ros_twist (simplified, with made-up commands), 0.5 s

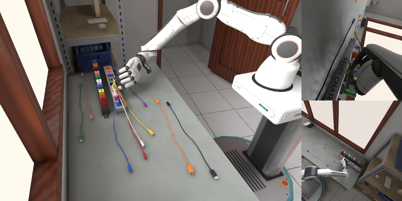R 740 -350 53, 92 -5 -40, 7 100 5, 1, tips 24 49 156, 26 80 158, 9 64 89, -15 61 79, -32 59 72. Base. Camera 837 585 651, -25 -76 -61, -95 31 0

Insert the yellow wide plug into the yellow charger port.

twist: {linear: {x: 0.001, y: 0.002, z: -0.008}, angular: {x: 0.00, y: 0.00, z: 0.00}}
gripper: {position: 0.000}
thumb: {thumb_x: 0.000, thumb_y: 0.000, thumb_z: 0.000}
index: {index_x: 0.000, index_y: 0.000, index_z: 0.000}
middle: {middle_x: 0.000, middle_y: 0.000, middle_z: 0.000}
ring: {ring_x: 0.000, ring_y: 0.000, ring_z: 0.000}
little: {little_x: 0.000, little_y: 0.000, little_z: 0.000}
cmd_vel: {linear: {x: 0.000, y: 0.000}, angular: {z: 0.000}}
